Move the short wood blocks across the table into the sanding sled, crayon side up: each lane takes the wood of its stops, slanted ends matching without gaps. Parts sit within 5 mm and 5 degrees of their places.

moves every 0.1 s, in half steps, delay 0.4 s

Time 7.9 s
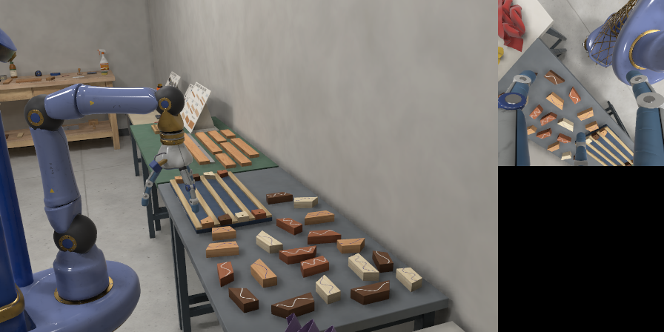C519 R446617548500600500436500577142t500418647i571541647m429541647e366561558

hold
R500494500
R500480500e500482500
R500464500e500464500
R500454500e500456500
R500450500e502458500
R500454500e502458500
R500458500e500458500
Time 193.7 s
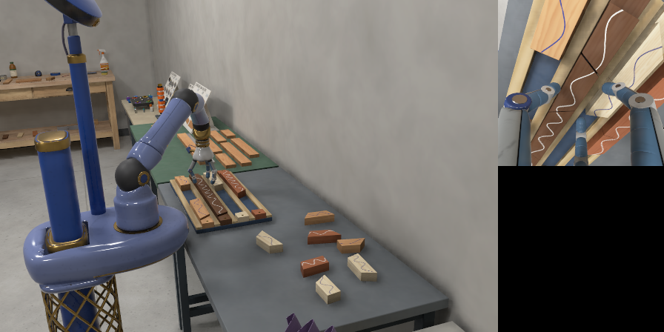C519 R441681761499600501594500534073t500456648i539522648m462522648e437582688

R605498431500462498500
R605500431499462498500
R606500429499460498500
R608500429498460500500
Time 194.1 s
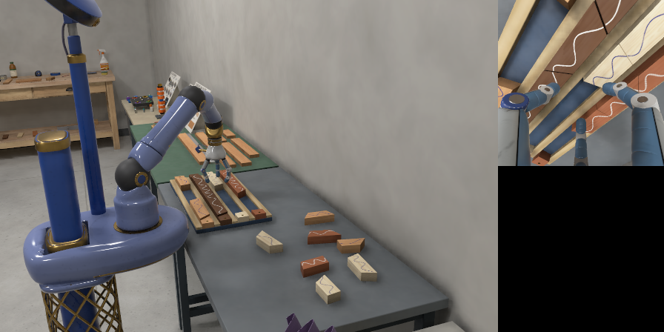C519 R458677750500600501584500554073t500456647i539523647m461522647e444578679

R606500429498460500500
R605502431499460498500
R606504429499460498500e543526449
R607508431499462498500e544534453
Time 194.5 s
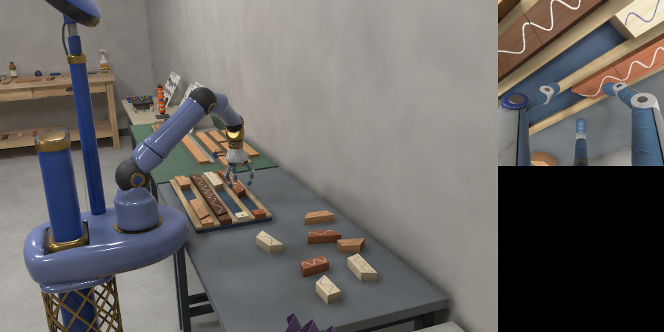C519 R481677735501600501565498576073t500456647i539523647m462522647e454578667

R607508431499462498500
R605508433499460498500
R605508431499460496500
R606510429501460496500
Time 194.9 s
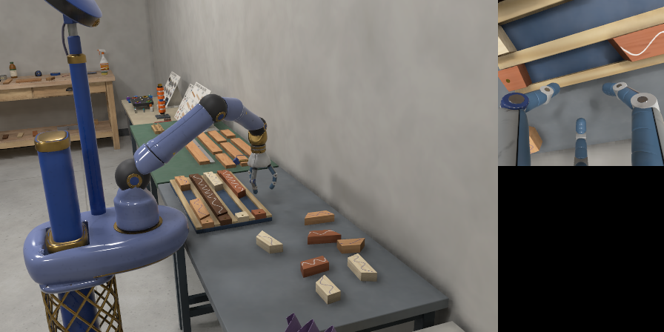C519 R504678720502600501540498592073t500456647i539523647m462522647e463582656

R605508431499460498500
R605506431499462498500
R590504442499466496500
R575502452499472496500
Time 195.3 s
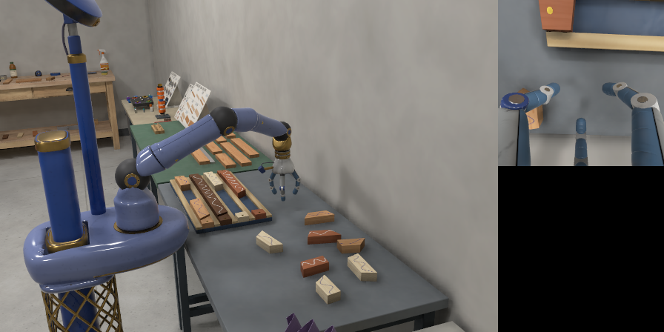C519 R527679705503600501511498599073t500456647i539522647m462522647e472591648

R553500468499480496500
R531502483499488498500
R514500493499494498500
hold
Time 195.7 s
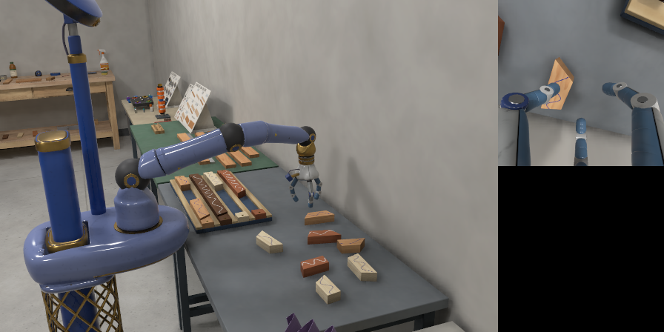C519 R547681691503600502484498599073t500456647i539522647m462522647e478604645

hold
hold
Rt500496500i496497500m505497500
hold
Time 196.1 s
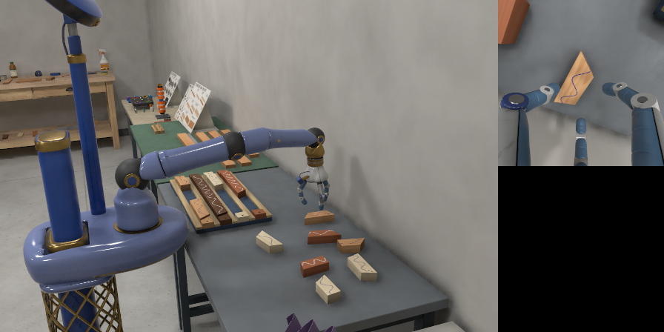C519 R554681687504600502477499597073t500456647i539522647m462522647e479613648

Ri496497500m505497500
Ri496498500m505497500
Ri496498500m505497500
Ri496498500
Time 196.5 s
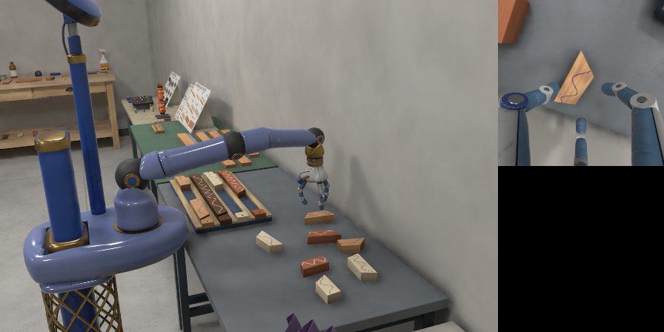C519 R554681688505600502477499597071t500454647i537521647m464521647e479612648

Ri496498500
hold
hold
hold
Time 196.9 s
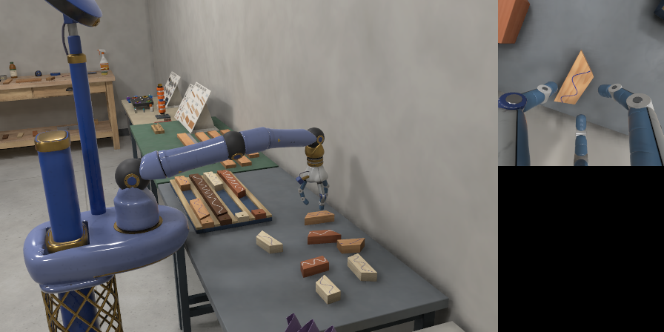C519 R554681688505600502477499597064t500452647i532519647m470518647e479612648

R500520502
R501542502500498500500
R501548502
R501542502
R500528500
